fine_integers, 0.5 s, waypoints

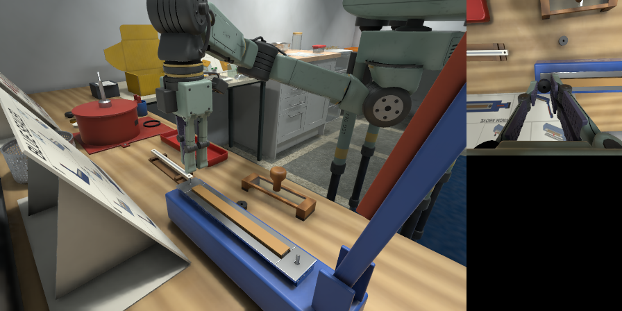R 766 -115 936, 0 0 -100, -1 100 0, 23. Base. Camera 979 268 1161, -57 -69 -46, -77 64 0
76583,-11501,93631,-169,31380,-51,2266,0,0,0

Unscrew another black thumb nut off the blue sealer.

67985,-16769,88439,8324,30262,0,1866,5,-14,-1
